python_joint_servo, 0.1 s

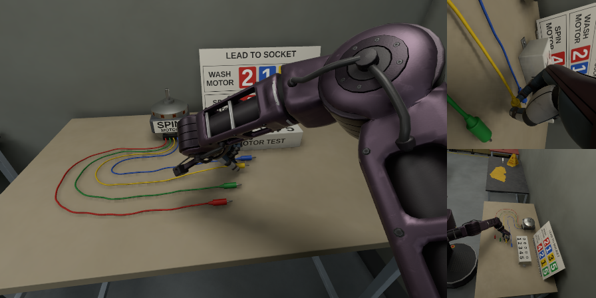R joints 123 2 -132 91 -102 71 -110, 570 -36 28, 6 -56 -83, 99 11 0, 2, tips 13 28 104, 14 50 105, 5 37 58, -8 33 52, -17 33 46. Torso joints 447. Base. Head -1 35. Camera 139 -1 384, 81 -1 -58, -1 -100 0
arm.servo_j([2.155, 0.034, -2.309, 1.584, -1.780, 1.237, -1.920])
arm.gripper.move(0.002)
arm.move_thumb(0.013, 0.028, 0.104)
arm.move_index(0.014, 0.050, 0.105)
arm.move_middle(0.005, 0.037, 0.058)
arm.move_ring(-0.008, 0.033, 0.052)
arm.move_little(-0.017, 0.033, 0.046)
torso.move(0.447)
base.move(0.000, 0.000, 0.000)
head.move(-0.013, 0.619)

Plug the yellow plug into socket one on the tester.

arm.servo_j([2.155, 0.195, -2.190, 1.569, -1.762, 1.163, -1.937])
arm.gripper.move(0.000)
arm.move_thumb(0.014, 0.040, 0.101)
arm.move_index(0.015, 0.039, 0.101)
arm.move_middle(0.005, 0.037, 0.056)
arm.move_ring(-0.008, 0.034, 0.050)
arm.move_little(-0.017, 0.033, 0.045)
